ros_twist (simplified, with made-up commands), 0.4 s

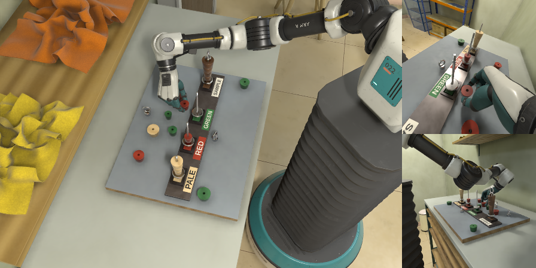R 419 -433 82, -28 24 -93, 67 74 -1, 14, tips 15 26 124, 15 66 125, 7 45 63, -10 43 56, -22 41 51. Base. Camera 754 261 1162, -26 -44 -86, -86 50 0

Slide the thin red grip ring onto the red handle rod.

twist: {linear: {x: 0.049, y: 0.114, z: 0.185}, angular: {x: 0.00, y: 0.01, z: -0.56}}
gripper: {position: 0.000}
thumb: {thumb_x: 0.000, thumb_y: 0.000, thumb_z: 0.000}
index: {index_x: 0.000, index_y: 0.000, index_z: 0.000}
middle: {middle_x: 0.000, middle_y: 0.000, middle_z: 0.000}
ring: {ring_x: 0.000, ring_y: 0.000, ring_z: 0.000}
little: {little_x: 0.000, little_y: 0.000, little_z: 0.000}
cmd_vel: {linear: {x: 0.000, y: 0.000}, angular: {z: 0.000}}
